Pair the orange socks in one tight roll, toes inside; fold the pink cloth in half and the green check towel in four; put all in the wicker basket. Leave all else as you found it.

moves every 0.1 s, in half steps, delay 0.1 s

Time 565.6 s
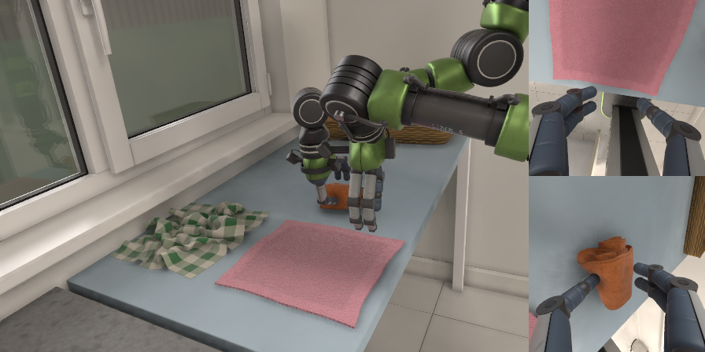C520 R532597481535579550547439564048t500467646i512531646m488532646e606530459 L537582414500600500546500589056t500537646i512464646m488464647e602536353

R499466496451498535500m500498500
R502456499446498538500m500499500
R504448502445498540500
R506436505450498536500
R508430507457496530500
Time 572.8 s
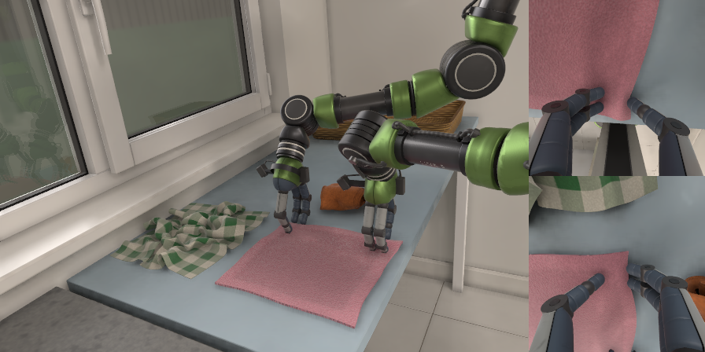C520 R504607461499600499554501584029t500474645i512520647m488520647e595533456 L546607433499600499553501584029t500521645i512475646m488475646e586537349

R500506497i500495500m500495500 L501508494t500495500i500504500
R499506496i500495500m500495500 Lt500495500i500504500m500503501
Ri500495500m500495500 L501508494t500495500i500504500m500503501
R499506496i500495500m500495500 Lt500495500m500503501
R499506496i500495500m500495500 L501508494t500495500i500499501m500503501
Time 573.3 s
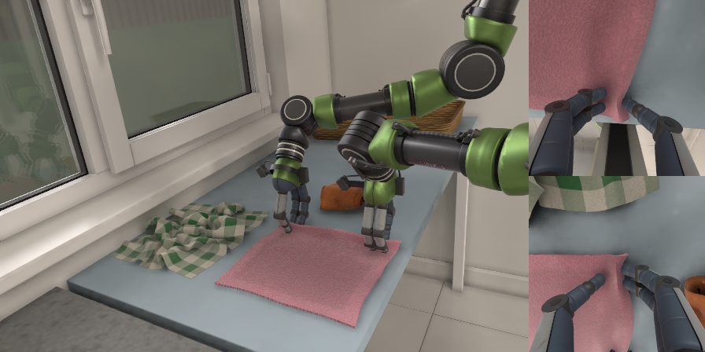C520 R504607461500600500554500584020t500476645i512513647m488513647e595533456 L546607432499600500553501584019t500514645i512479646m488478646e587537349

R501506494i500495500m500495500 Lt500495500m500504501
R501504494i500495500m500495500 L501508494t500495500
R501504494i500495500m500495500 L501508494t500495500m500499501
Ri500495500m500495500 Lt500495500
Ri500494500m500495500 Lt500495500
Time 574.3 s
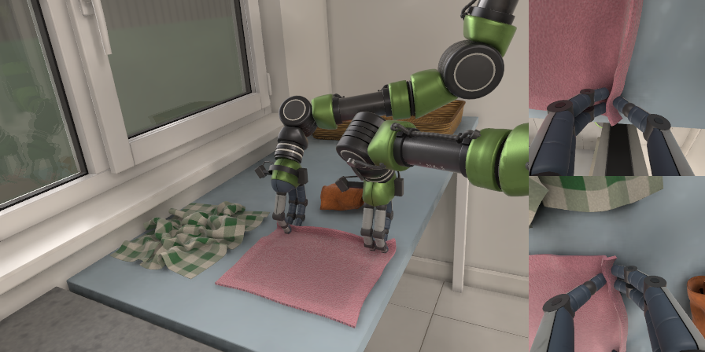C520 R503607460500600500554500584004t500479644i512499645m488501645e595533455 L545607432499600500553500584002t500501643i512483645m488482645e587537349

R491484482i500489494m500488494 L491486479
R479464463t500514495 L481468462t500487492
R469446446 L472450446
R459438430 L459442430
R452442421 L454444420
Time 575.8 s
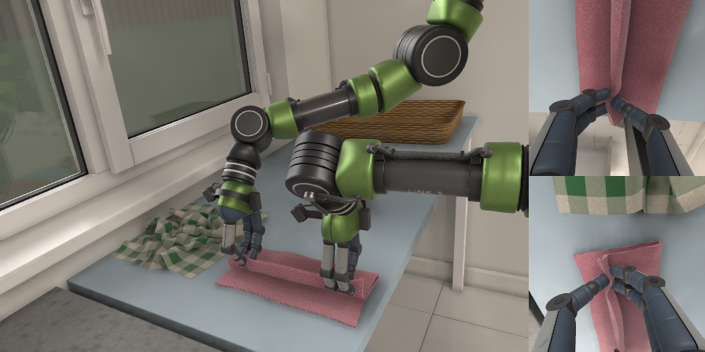C520 R480603423501600501554499584000t500482643i512498645m488499645e571522444 L522603395500600501554499584000t500500643i512484645m488484645e590538343

hold
L503500500
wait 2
R502500499t500509497i500498498m500498498 L502500499t500496497i500506498m500507498
R500500497t500499500i500514501m500514501 Lt500513501i500497500m500498500
R498498494t500492502i500523502m500523502 L499500496t500525502i500491501m500492501
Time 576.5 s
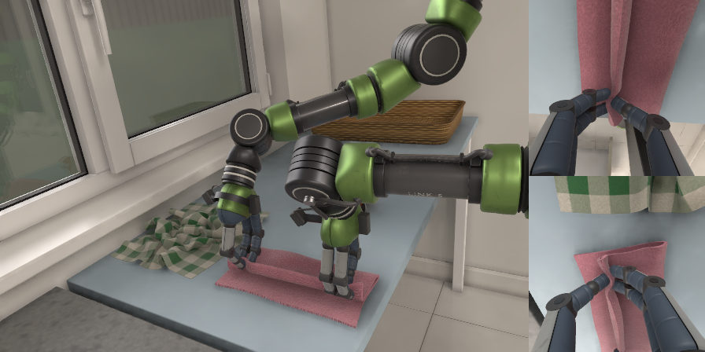C520 R479604422500600500554500584000t500483643i512500645m488500645e571522444 L522603394500600500554500584000t500501643i512484645m488484645e590538343

R497498492t500490503i500525502m500525502 L498500494t500525503i500490502m500490502
R497498492t500492502i500517501m500517501 L496498491m500492501
R497498492i500508500m500508500 L496498491t500506501
R496498491t500499500m500502500 L496498491t500501500i500499500m500499500
R497498490 L496498491
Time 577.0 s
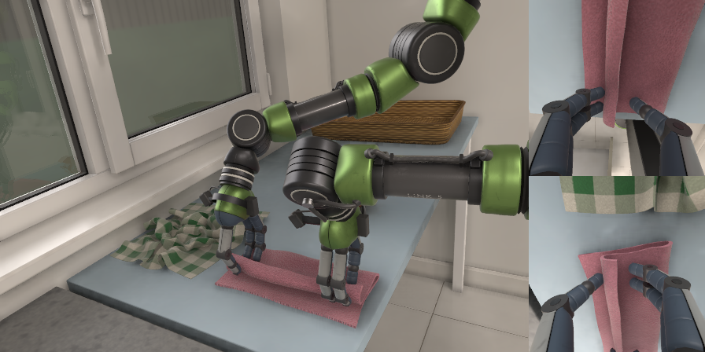C520 R478603421500600500554500584035t500473646i512525647m488526647e570521443 L521603393500600500554500584035t500527646i512475647m488474647e590538343

R496498488 L494498489
R493498485 L492498486
R490496480 L490498480
R487494477 L487496477
R489484479500500503500 L489484479500500503500
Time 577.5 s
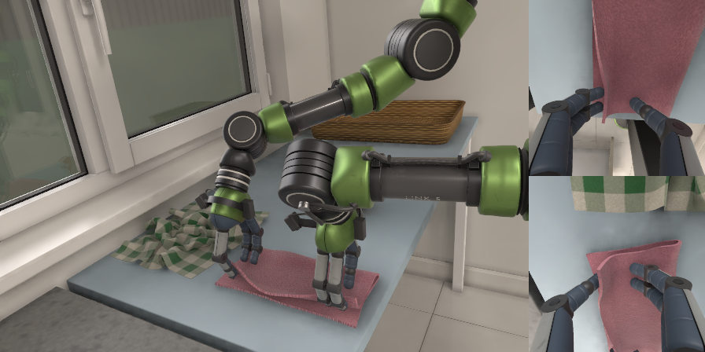C520 R476603417500600500554500584036t500473646i512526647m488526647e567518442 L519603390500600500554500584035t500527646i512475647m488474647e589538344

R491468482501500504500 L491468482501500504500
R497442490502500509500 L497442490502500509500
R504420499504500512500 L504420499504500512500
R510404507504500515500 L508406507504500515500
R513402510505500516500 L511402511504500515500
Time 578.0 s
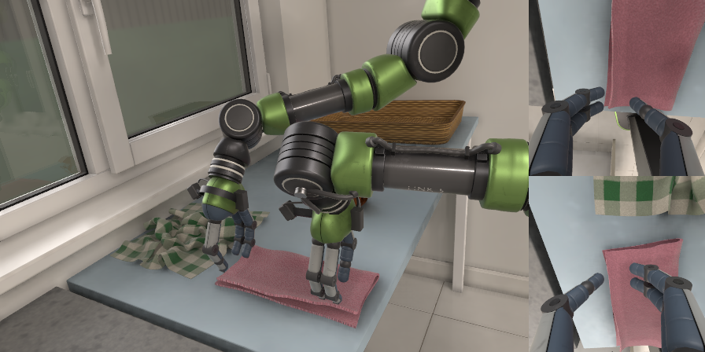C520 R474593415495600502554501584036t500473646i512526647m488526647e573523441 L517593387494600502554501584035t500527646i512475647m488474647e593538342

R511418511503500513500 L510418510503500513500
R507440510502500509500 L507440510503500510500
R504466505501500504500 L504468505
hold
R503496500
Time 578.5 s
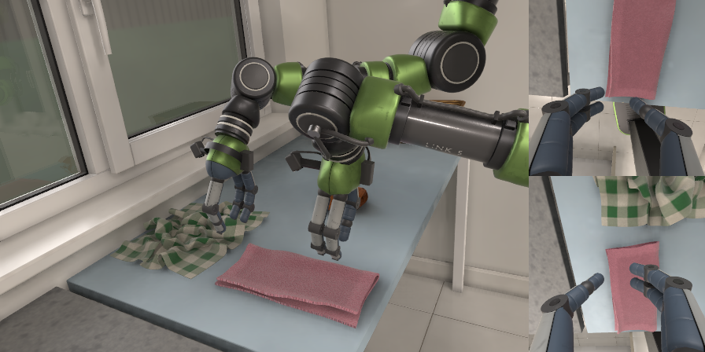C520 R476579417487599503553504584036t500473646i512526647m488526647e578526442 L518579389486599504553504585035t500527646i512475647m488474647e596537341

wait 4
L503498500
hold
hold
R504502502502498499500 L490504497
R509506506503494498500 L475510494499498498500
R513512510504488495500 L449520486498494497500
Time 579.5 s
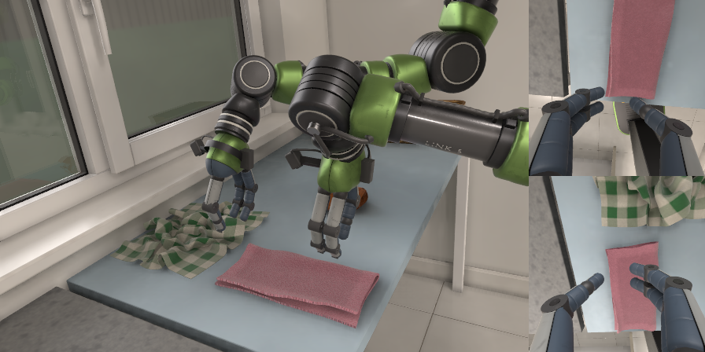C520 R476579417487599504553503585036t500473646i512526647m488526647e578526442 L517579389487599504553504585035t500527646i512475647m488474647e595537342

R518518514502482493500 L426528479498492494500
R522524516503476490500 L407532470498490494500
R526526518503474490500 L396534463498490494500
R529526518503472490500 L395530455498488494500
R531524517500470490500 L396526446498488494500
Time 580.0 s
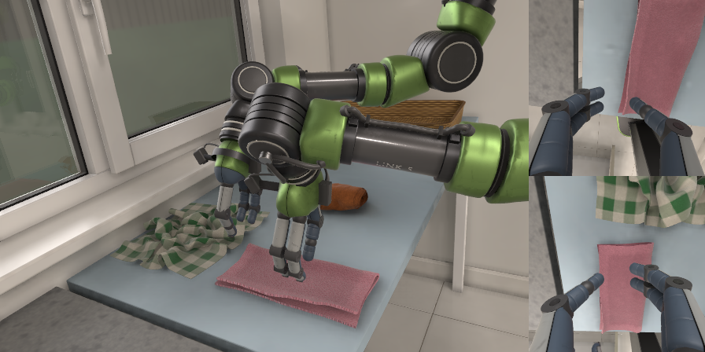C520 R480584420492600505539499592036t500473646i512526647m488526647e578526444 L499586383491600502548503588035t500527646i512475647m488474647e578537346

R531524514498470491500 L399520437498488494500
R530522513497470492500 L402518431497488492500
R528520514497472492500 L411512430497490492500
R527518512495474494500 L422508431500490493500
R522514509495478494500 L442502444499494496500
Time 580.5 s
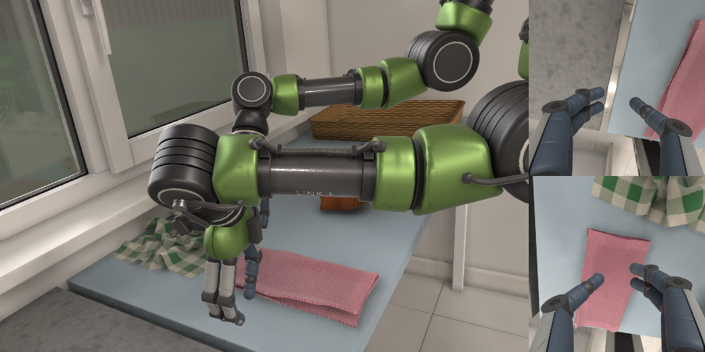C520 R486588423497600503520498598036t500473646i512526647m488526647e577526445 L479590370497600500541501591035t500527646i512475647m488474647e560532346

R516508505496484495500 L460500458499494496500
R511504504 L480498477
hold
hold
L503498500
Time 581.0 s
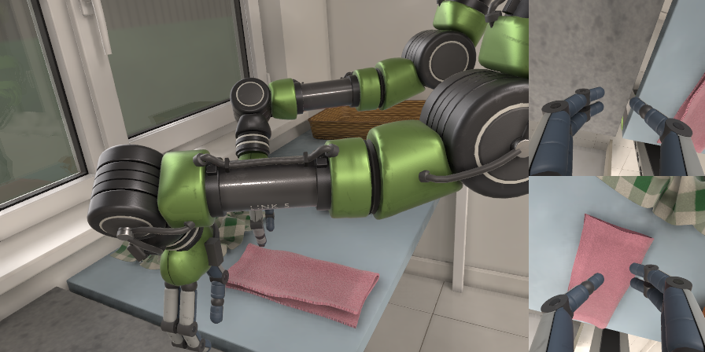C520 R489591424500600500509500600036t500473646i512526647m488526647e577525446 L470591362500600500537500593035t500527646i512475647m488474647e550528344

hold
B501500499
B507496490
B518489474
B531481457
B539475446
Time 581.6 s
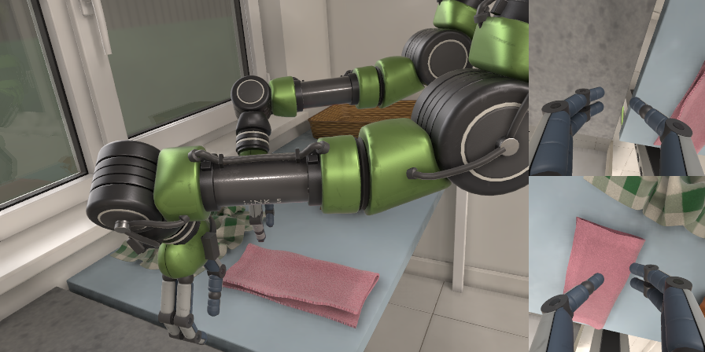C520 R488590434500600501514499599036t500473646i512526647m488526647e575525456 L466590372500600501542500591035t500527646i512475647m488474647e542528355

B542472441
B540474443
B533479453
B522487468
B508494486
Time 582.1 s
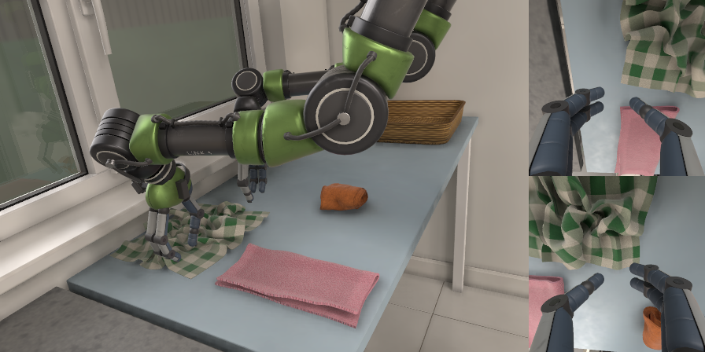C520 R483592482501600499533500594036t500473646i512526647m488526647e575526481 L450591426500600499559501581035t500527646i512475647m488474647e524529389

hold
hold
hold
hold
hold
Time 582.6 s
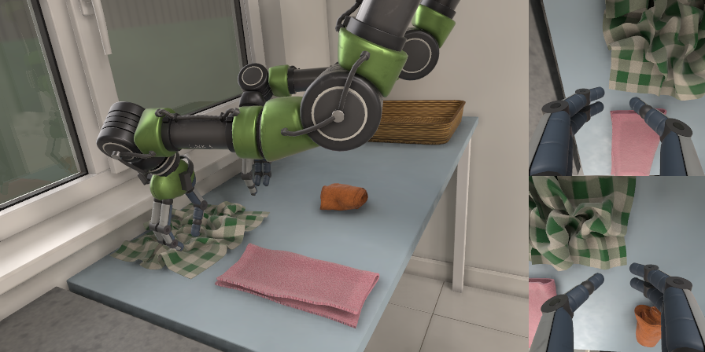C520 R485590482500600501534499594036t500473646i512526647m488526647e575525482 L451590426500600500560500580035t500527646i512475647m488474647e523528390

hold
hold
hold
hold
R502498499
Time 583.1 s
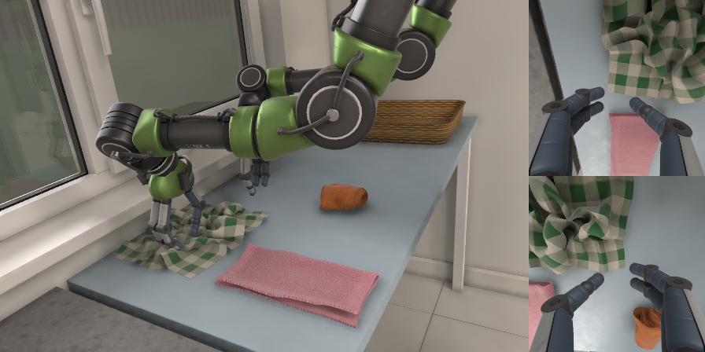C520 R484591483500600500534500594036t500473646i512526647m488526647e575525482 L451591427500600500560500580035t500527646i512475647m488474647e523529390

hold
hold
R503528500500498500500 L503526500
R503556500 L503554500500502500500
R503578500500496500500 L502578499
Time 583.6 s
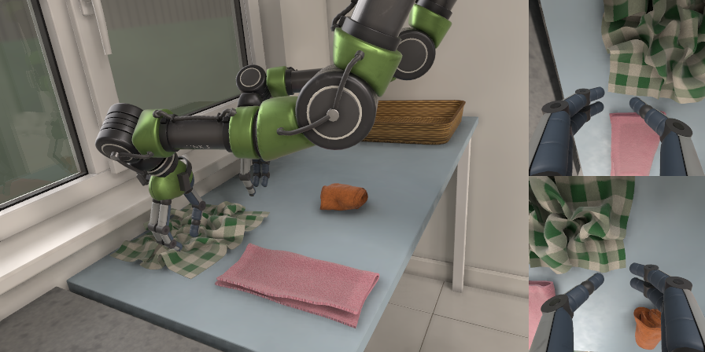C520 R484593483500600500534500594036t500473646i512526647m488526647e574525482 L451593427500600500560500580035t500527646i512475647m488474647e523528390

R500580500 L500580500500504500500
R501566502 L500566500
R501544502 L501544502
R503522500 L503522500
Lt500501500
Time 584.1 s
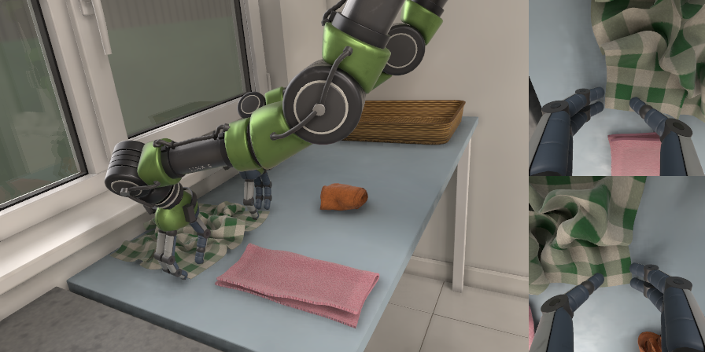C520 R484607483501600500532500595035t500474645i512526647m488526647e569522483 L450607428501600500561500579035t500526645i512475647m488474647e519526391

Rt500499500
R506506501500500500500
Lt500502501i500499500m500499500
Rt500499501
R504506499t500503501i500496500m500496500 Lt500498501i500504500m500504500
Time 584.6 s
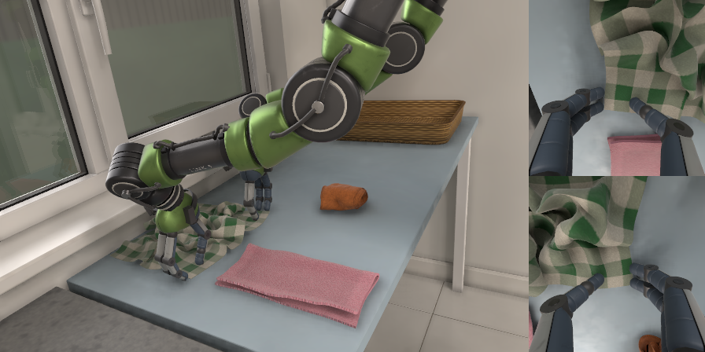C520 R484607483499600500532501595035t500473645i512525646m488525646e569522483 L450607428500600500561500579034t500526645i512475646m488475646e519526391

R503506498i500495500 L506506501t500496500
R502506496t500504500m500495500 Li500504500m500505500
R502506496t500505500i500495500m500496500 L507506502t500496500i500504500m500505500
R502506496t500505500i500495500m500496500 L507506502t500496500i500504500
R502506496i500495500m500496500 L507506502i500504500m500505500
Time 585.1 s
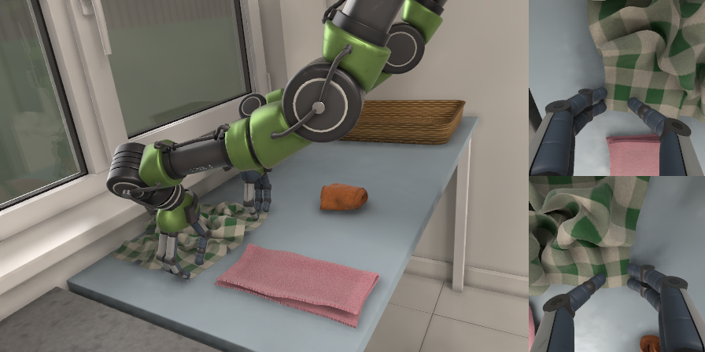C520 R484607482499600499532501595026t500477645i512520646m488520646e569522483 L451607428500600500561499579026t500523645i512479646m488480646e519526391

R504506495t500504500i500495500m500496500 L507506502t500497501i500504500m500505500
Rt500504500i500495500m500496500 L507506502t500497501i500504500
R505506496t500504500i500495500m500496500 L507506502t500497501i500504500m500505500
R504506495i500495500m500496500 L507506502t500496500i500504500m500505500
Rt500503501i500495500m500496500 L507506502t500496500i500504500m500505500
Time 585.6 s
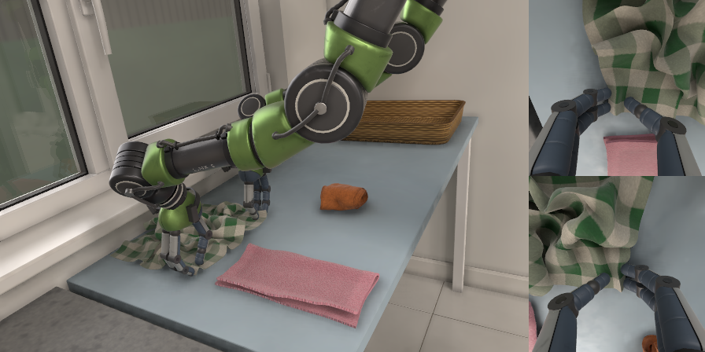C520 R483607481499600499532501595015t500482645i512513646m488515646e569522483 L451607429500600500561499579016t500518645i512485646m488485646e520526391

R502504493t500503501i500495500m500496500 L507506502t500496500i500504500m500505500
Rt500503501i500495500m500496500 L507506502i500504500m500505500
R502506496t500504500i500495500m500495500 Lt500497501i500504500m500505500
R503506498t500504500i500495500 L504506502t500497501i500504500m500505500
Rt500502500i500495500m500495500 Lt500497501i500504500m500505500
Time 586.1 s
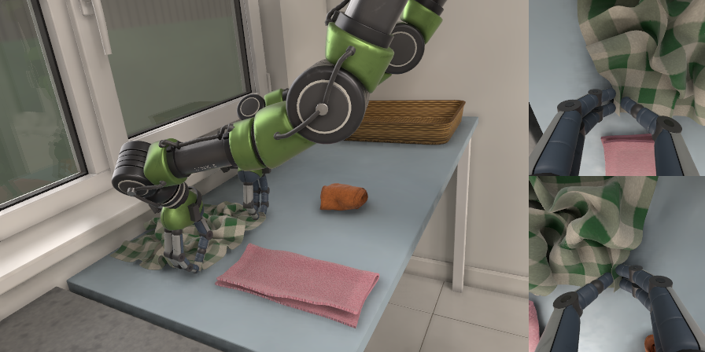C520 R483607480499600499532501595003t500488645i512506647m488509647e568521482 L452607430500600500561500579004t500513645i512491646m488493647e520527392

Rt500498501i500494500m500495500 L503506500t500502501i500505500m500505500
R504506499m500494500 Li500505500m500505500
R504504499t500499500m500494500 L502504499i500505500
R503496500t500505498i500495497m500496498 L500494497i500506500
R504482505t500513495i500489495m500492495 L496482495t500493497i500505497m500506497
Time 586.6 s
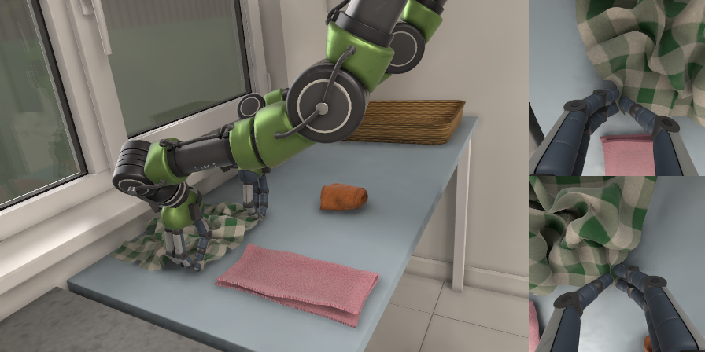C520 R483607480499600500532500595000t500486646i512503648m488503648e569522482 L452607430500600500561500579000t500513645i512496647m488498647e520527392

R503456513t500520491i500484492m500488493 L488458494t500485494i500510494m500511494
R503432523t500519491i500485492m500488493 L483432491t500480490i500513492m500515491
R507414532502502503500i500485492 L482414489502500503500m500515492
R514406537503504508500 L483404488505500506500
R524398542507508512500 L492400489508500514500
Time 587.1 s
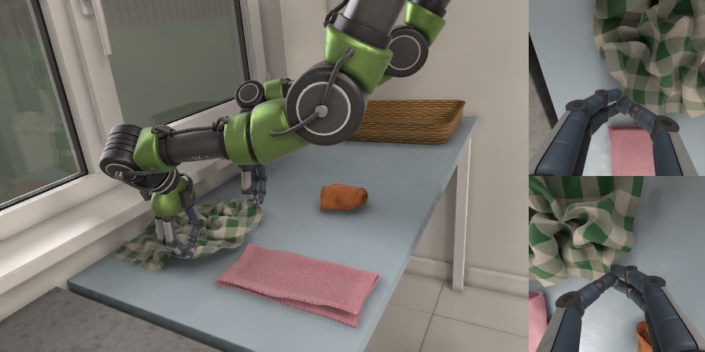C520 R483595485499600500533500594000t500490645i512501647m488501645e574525483 L448596428499600501561500579000t500511644i512498646m488500646e521527390

R536396543509512518500 L500394490512502519500
R545392546512516526500 L509392488515502523500
R552390548515518529500 L513388487518504527500
R555390549516520531500 L516390488519504528500
R556390550516520531500 L517390492521504527500
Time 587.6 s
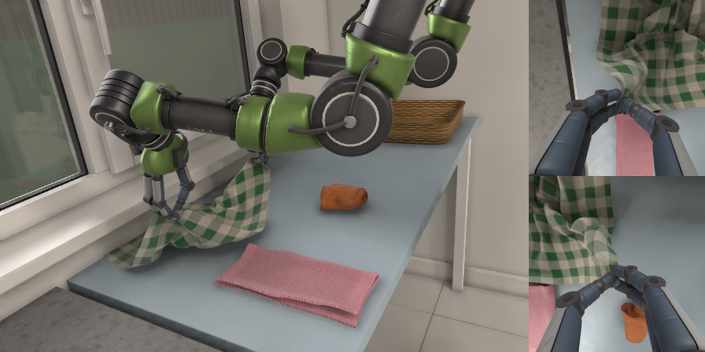C520 R491572495482598509542499591000t500490645i512501647m488501645e592533481 L448572426484598511562501578000t500511644i512498646m488500646e531532386

R557394552515520529500 L517394502519504525500
R560398555513518527500 L518398514518502524500
R567404557512518526500 L520404533515502523500
R573408560513516523500 L520408550515502523500
R579412560513516523500 L522412561516504521500
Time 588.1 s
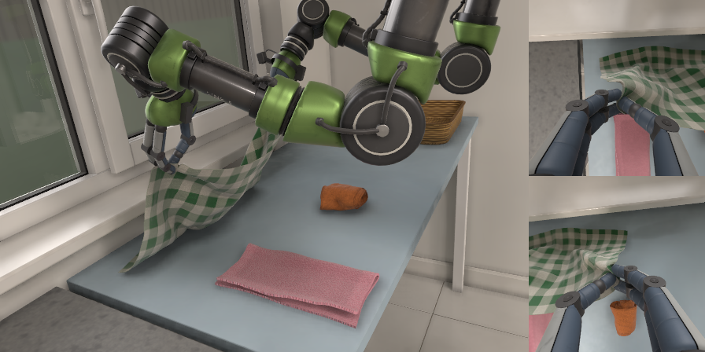C520 R503550507464590523555501584000t500490645i512501647m488501645e606536479 L451550429466591525564503577000t500511644i512498646m488500646e537534385

R579414560511514521500 L524414567516504521500
R575420559511514521500 L523418566515502519500
R568426553510512520500 L522424561513502517500
R557442542509510516500 L516440548511502514500
R540456530506508511500 L511456534507502510500
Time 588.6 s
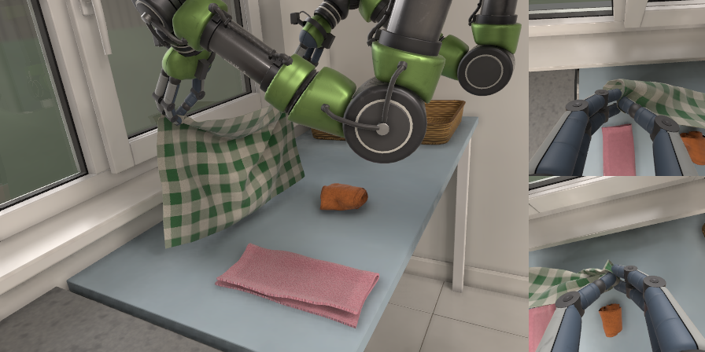C520 R519532520453581534563504578000t500490645i512501647m488501645e615537476 L455532443454582535565504576000t500511644i512498646m488500646e537534387

R522476516 L507476520
L503488508502500503500
R503496500
hold
L503500498
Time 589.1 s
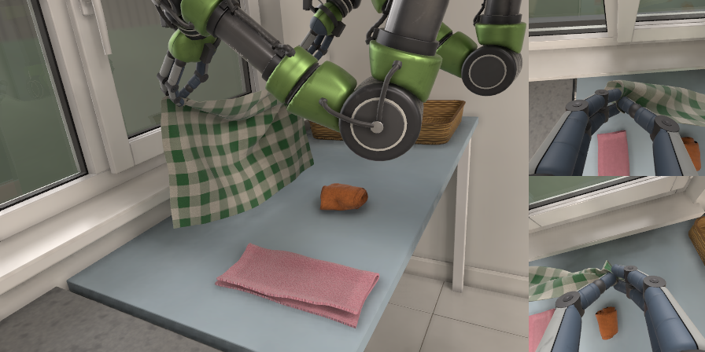C520 R522528523451579537565505576000t500490645i512501647m488501645e616537476 L456527447451579537565505576000t500511644i512498646m488500646e537534388

hold
hold
hold
R503500498
hold
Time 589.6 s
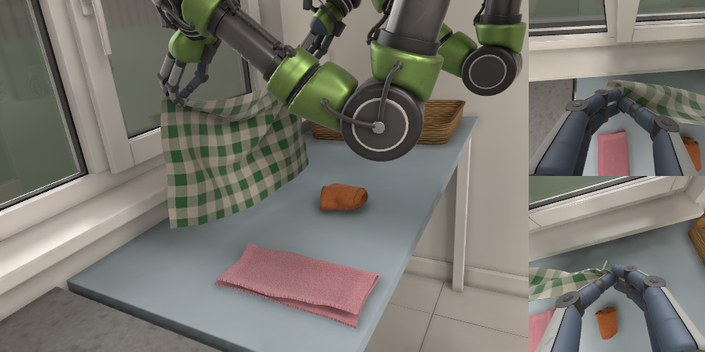C520 R522527523451579537565505576000t500490645i512501647m488501645e616537476 L456527447451579537565505576000t500511644i512498646m488500646e537534388

hold
hold
hold
hold
hold
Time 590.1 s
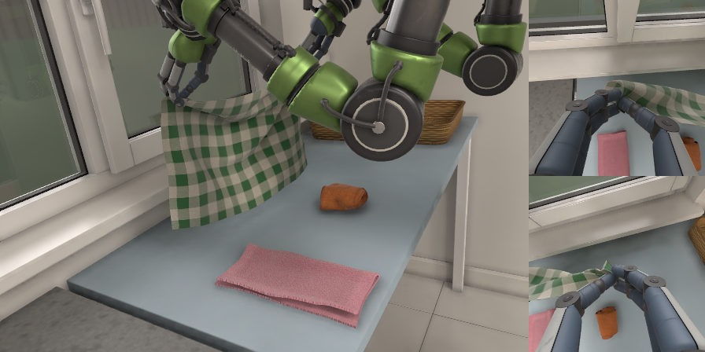C520 R523528523451579537565505576000t500490645i512501647m488501645e616537475 L456527447451579537565505576000t500511644i512498646m488500646e537534388

hold
hold
hold
hold
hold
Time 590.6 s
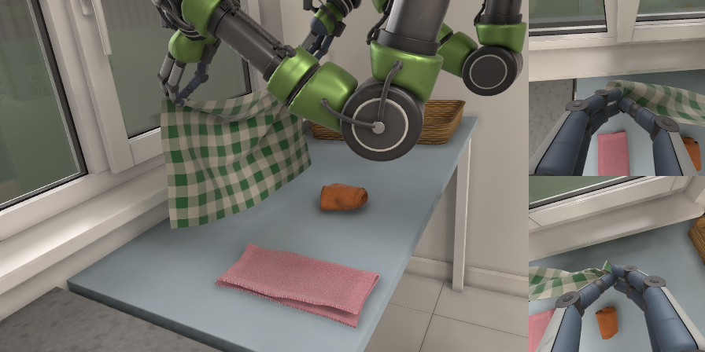C520 R523528523451579537565505576000t500490645i512501647m488501645e616537475 L456527447451579537565505576000t500511644i512498646m488500646e537534388

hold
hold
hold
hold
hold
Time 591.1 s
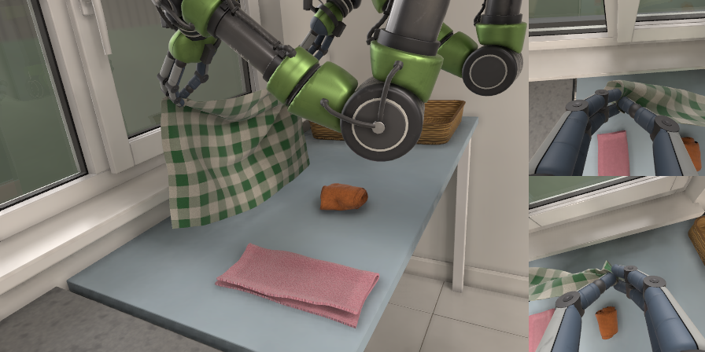C520 R523528523451579537565505576000t500490645i512501647m488501645e616537475 L456527447451579537565505576000t500511644i512498646m488500646e537534388

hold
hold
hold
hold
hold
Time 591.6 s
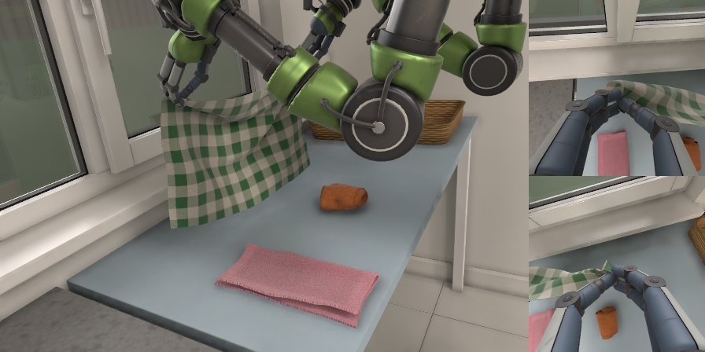C520 R523528523451579537565505576000t500490645i512501647m488501645e616537475 L456527447451579537565505576000t500511644i512498646m488500646e537534388

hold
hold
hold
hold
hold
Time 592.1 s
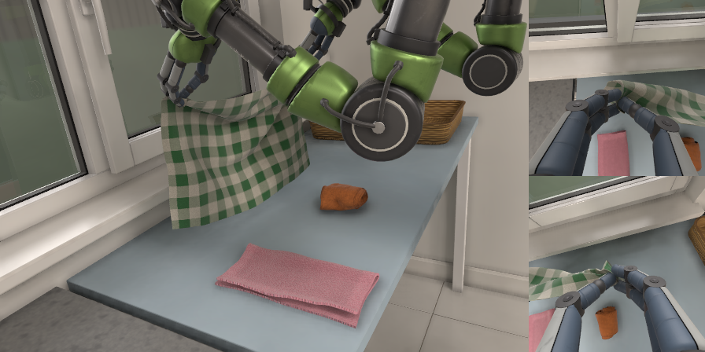C520 R523528523451579537565505576000t500490645i512501647m488501645e616537475 L456527447451579537565505576000t500511644i512498646m488500646e537534388

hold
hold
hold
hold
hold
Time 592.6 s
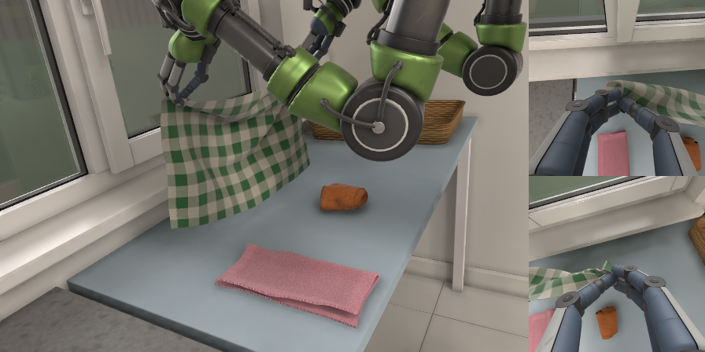C520 R523528523451579537565505576000t500490645i512501647m488501645e616537475 L456527447451579537565505576000t500511644i512498646m488500646e537534388

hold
B497495500
B492485500
B486474500
B481464501
B476455501
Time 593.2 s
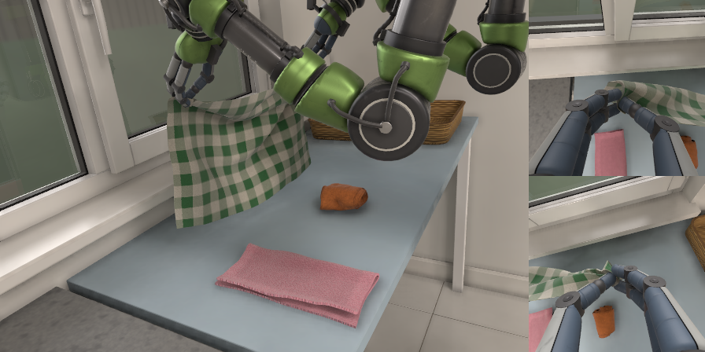C520 R529528526452579537565504576000t500490645i512501647m488501645e626537481 L463528450451579537565504576000t500511644i512498646m488500646e547534394

B473448500
B471444500
B470443501
B470444501
B472447500
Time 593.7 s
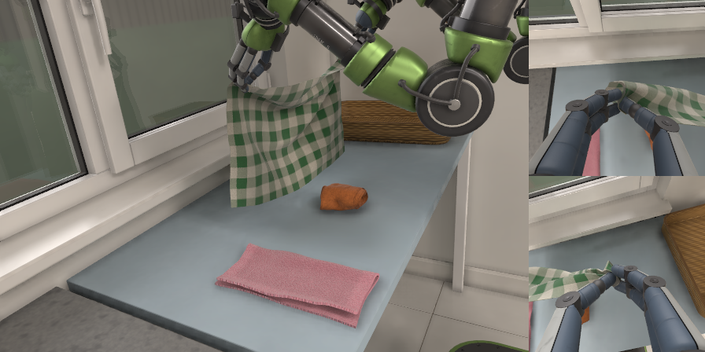C520 R558528543451579536565505576000t500490645i512501647m488501645e655537498 L492527467451579537565505576000t500511644i512498646m488500646e576534410

B475452500
B478459500
B483469500
B489480500
B495491501
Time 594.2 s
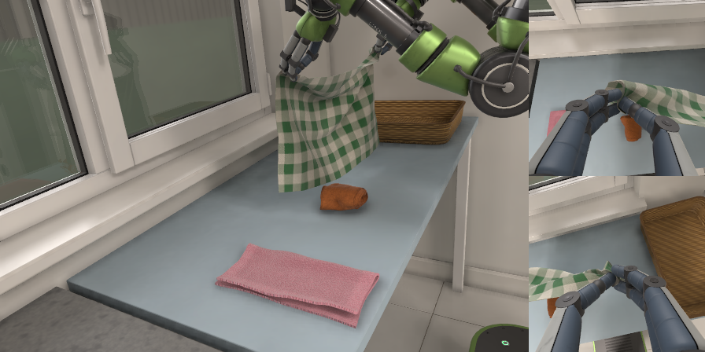C520 R581528557451579536565505576000t500490645i512501647m488501645e674537509 L514527480450579537565505576000t500511644i512498646m488500646e595534422

hold
hold
hold
hold
hold
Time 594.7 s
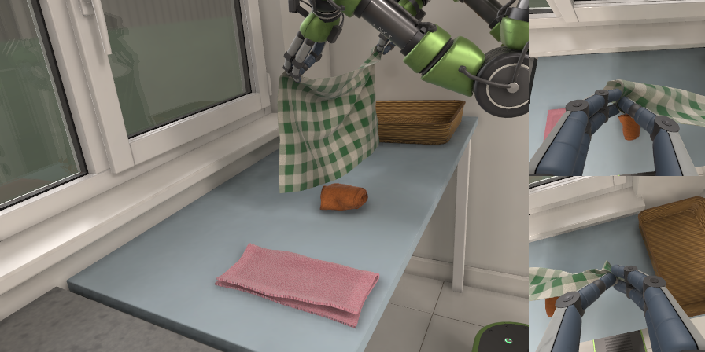C520 R580528556451579537564504576000t500490645i512501647m488501645e674537509 L514528480451579537564504576000t500511644i512498646m488500646e596534422

hold
R500508503499500498500 L500508503499500498500
R492520503496500495500 L492520503496500495500
R489540508496500491500 L488540507496500491500
R485554514493500488500 L484554512493500488500
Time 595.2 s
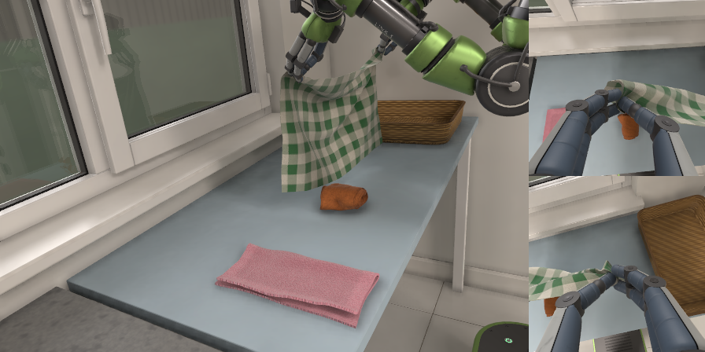C520 R580530557452580535564505576000t500490645i512501647m488501645e674537510 L514530481452580536565505576000t500511644i512498646m488500646e595534422

R480564520492500486500 L482564519492500486500
R473566528492500486500 L475564527491500484500
R459560539492500486500 L461558538492500486500
R445550550492500486500 L444550548492500486500
R431540558493502488500 L432540559493500488500
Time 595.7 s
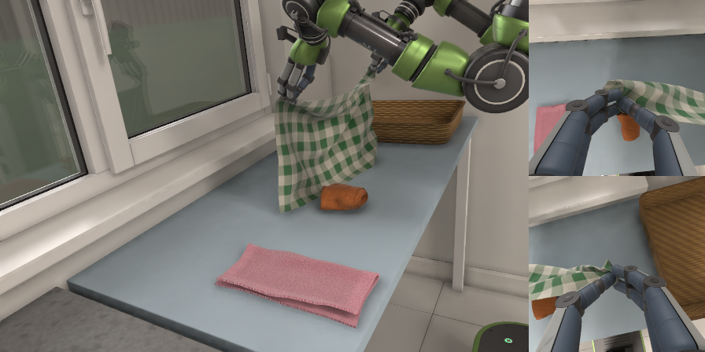C520 R574544563461587530565502576000t500490645i512501647m488501645e667536515 L508543486461587531565502576000t500511644i512498646m488500646e588531426

R424536565493502488500 L424534565492500489500
R423534567493500490500 L423532567493500490500
R424534568495500494500 L423534567495500494500
R427542563501500502500 L427542563501500502500
R432550559506500511500 L434550558507500512500
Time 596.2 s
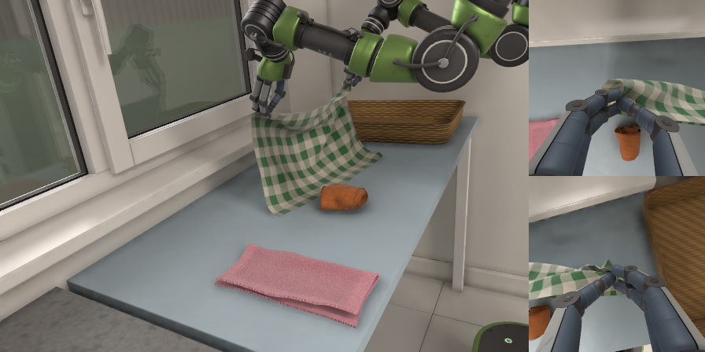C520 R557552577468591526565501576000t500490645i512501647m488501645e650531528 L491552501469591526565501576000t500511644i512498646m488500646e572520437

R439564552514500522500 L440562553514500522500
R444570548519500531500 L444572548519500531500
R448576544522500536500 L447576546522500536500
R453572541522500536500 L453572541521500534500
R463560534517500529500 L463558531517500529500
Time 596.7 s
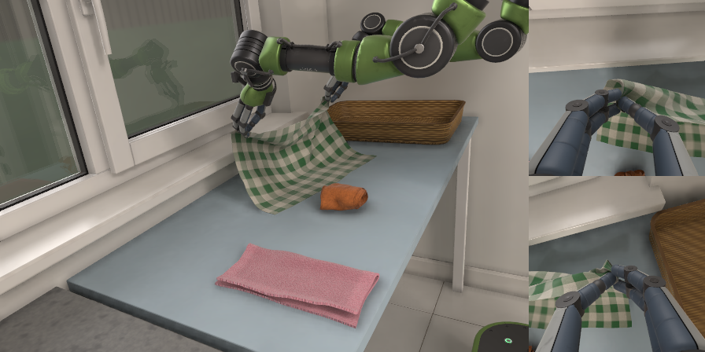C520 R543567589453581535565505576000t500490645i512501647m488501645e649530530 L477567513453581536565504576000t500511644i512498646m488500646e569517440

R475542524513500520500 L473542521511500521500
R488522514507500512500 L486522511508498514500
hold
hold
hold
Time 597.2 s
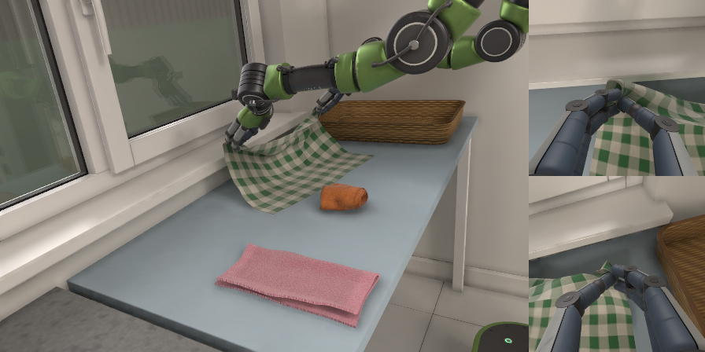C520 R538574594444572540564507577000t500490645i512501646m488501645e649529530 L472574517444572541564506577000t500511644i512498646m488500646e568516441

hold
hold
hold
R500498497 L500498497
R499498496
L500496497
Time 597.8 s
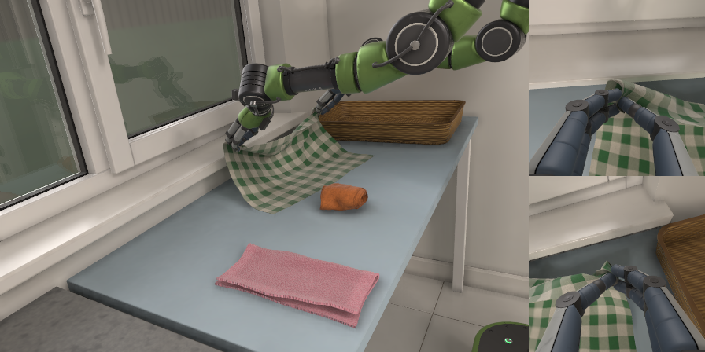C520 R538574593444572540564507577000t500490645i512501646m488501645e649529530 L472574517444572541564506577000t500511644i512498646m488500646e568516441

hold
hold
hold
R508500494498500497500 L508500494495502496500
R515502486491502492500 L515504486491502492500
R527508472485502484500 L525508476484502482500
